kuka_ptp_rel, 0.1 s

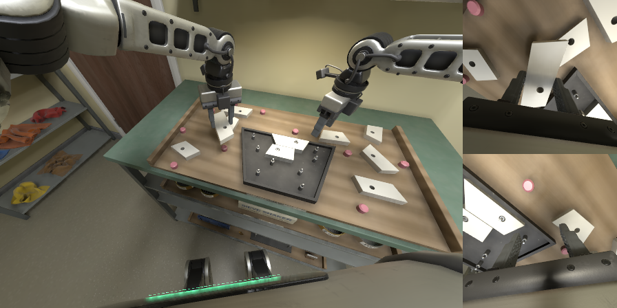R joints 110 63 -117 98 -82 80 2, 448 -341 889, 1 0 -100, 51 -86 0, 66. L joints 110 -5 -127 61 -53 69 62, 514 -27 890, 1 0 -100, 17 -98 0, 48. Torso joints 347. Base. Head -7 51. Camera 116 -9 1215, 62 -8 -78, -12 -99 0

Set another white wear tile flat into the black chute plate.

R: PTP_REL {A1 0.09, A2 1.58, A3 -0.52, A4 -4.17, A5 0.55, A6 0.57, A7 1.69}
L: PTP_REL {A1 1.67, A2 -1.61, A3 0.55, A4 3.68, A5 0.56, A6 -1.93, A7 11.73}
L: GRIP(37.6)
